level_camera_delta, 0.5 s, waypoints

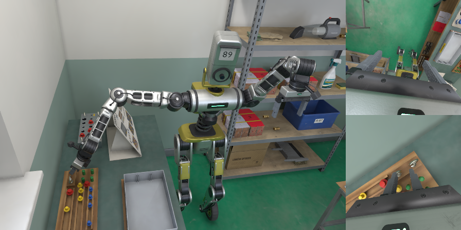R -444 1014 958, -51 85 8, 16 0 99, 32. L 517 564 903, 0 100 0, -98 0 -21, 110. Base. Camera 1109, 4 56 83, 100 -7 0

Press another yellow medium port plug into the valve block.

R515524325500460505500 L500500500 B500500500
